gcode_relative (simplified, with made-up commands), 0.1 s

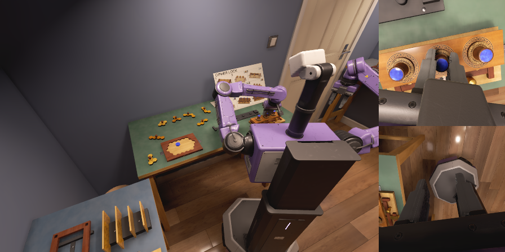R 350 -360 191, 0 -1 -100, -77 -64 0, 40. L 452 -36 58, 37 2 -93, 6 -100 0, 20. Base. Camera -523 385 748, 78 9 -63, 6 -100 -7

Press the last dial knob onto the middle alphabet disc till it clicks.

T2 G91 G1 X0.0 Y0.0 Z0.0 A0.1 B0.1 C0.0 S0.0
